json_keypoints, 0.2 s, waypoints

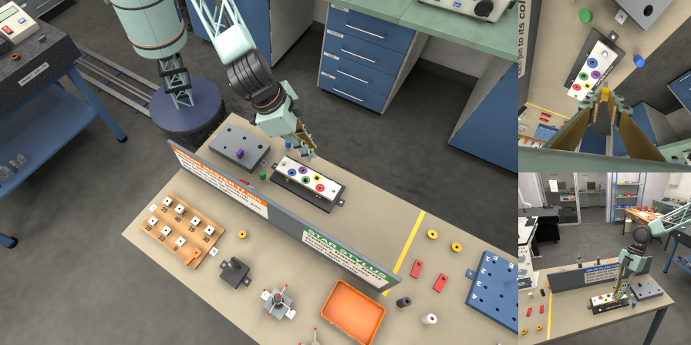R 442 -1047 130, 44 -17 -88, 38 93 1, 19. Base. Camera 204 -1532 930, 7 49 -87, 96 -26 -6
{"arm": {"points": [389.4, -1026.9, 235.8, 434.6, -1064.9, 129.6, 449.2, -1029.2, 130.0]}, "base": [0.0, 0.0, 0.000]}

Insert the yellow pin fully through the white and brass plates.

{"arm": {"points": [403.4, -1048.9, 260.6, 437.8, -1096.1, 154.8, 456.7, -1073.3, 154.8]}, "base": [-0.2, 0.2, -0.001]}
